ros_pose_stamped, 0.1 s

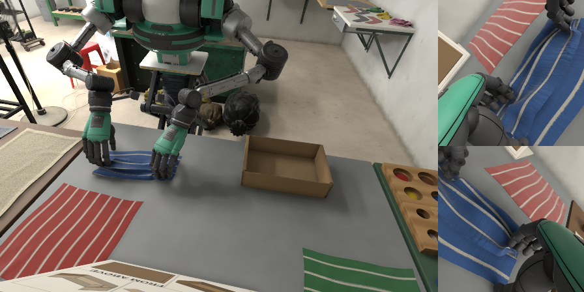R 561 -36 817, 1 -1 -100, 97 23 0, 58, tips 15 10 125, 21 83 125, 4 84 125, -12 84 122, -28 86 109. L 565 156 815, 1 0 -100, -93 37 -1, 61, tips 15 -9 124, 21 -85 125, 4 -87 125, -12 -82 122, -27 -84 109. Base. Camera 1071 385 1357, -76 -10 -65, -17 98 5
right_pose: {position: {x: 0.5608, y: -0.0362, z: 0.8167}, orientation: {x: 0.622, y: 0.783, z: -0.003, w: 0.007}}
right_gripper: {position: 0.0580}
right_thumb: {thumb_x: 0.0148, thumb_y: 0.0102, thumb_z: 0.1246}
right_index: {index_x: 0.0208, index_y: 0.0827, index_z: 0.1253}
right_middle: {middle_x: 0.0036, middle_y: 0.0837, middle_z: 0.1251}
right_ring: {ring_x: -0.0121, ring_y: 0.0836, ring_z: 0.1219}
right_little: {little_x: -0.0276, little_y: 0.0859, little_z: 0.1092}
left_pose: {position: {x: 0.5646, y: 0.1559, z: 0.8154}, orientation: {x: -0.560, y: 0.828, z: -0.005, w: 0.005}}
left_gripper: {position: 0.0615}
left_thumb: {thumb_x: 0.0146, thumb_y: -0.0094, thumb_z: 0.1243}
left_index: {index_x: 0.0212, index_y: -0.0848, index_z: 0.1251}
left_middle: {middle_x: 0.0043, middle_y: -0.0869, middle_z: 0.1249}
left_ring: {ring_x: -0.0124, ring_y: -0.0819, ring_z: 0.1217}
left_little: {little_x: -0.0273, little_y: -0.0838, little_z: 0.1095}
base: {forward: 0.0000, left: 0.0000, turn_left: 0.000}

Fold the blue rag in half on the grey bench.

right_pose: {position: {x: 0.5579, y: -0.0359, z: 0.8153}, orientation: {x: 0.625, y: 0.781, z: -0.003, w: 0.006}}
right_gripper: {position: 0.0575}
right_thumb: {thumb_x: 0.0152, thumb_y: 0.0096, thumb_z: 0.1241}
right_index: {index_x: 0.0208, index_y: 0.0829, index_z: 0.1253}
right_middle: {middle_x: 0.0034, middle_y: 0.0825, middle_z: 0.1252}
right_ring: {ring_x: -0.0124, ring_y: 0.0833, ring_z: 0.1218}
right_little: {little_x: -0.0274, little_y: 0.0856, little_z: 0.1091}
left_pose: {position: {x: 0.5615, y: 0.1572, z: 0.8140}, orientation: {x: -0.561, y: 0.828, z: -0.005, w: 0.004}}
left_gripper: {position: 0.0593}
left_thumb: {thumb_x: 0.0150, thumb_y: -0.0100, thumb_z: 0.1248}
left_index: {index_x: 0.0212, index_y: -0.0823, index_z: 0.1250}
left_middle: {middle_x: 0.0043, middle_y: -0.0848, middle_z: 0.1249}
left_ring: {ring_x: -0.0124, ring_y: -0.0796, ring_z: 0.1217}
left_little: {little_x: -0.0273, little_y: -0.0808, little_z: 0.1094}
base: {forward: 0.0000, left: -0.0001, turn_left: 0.000}
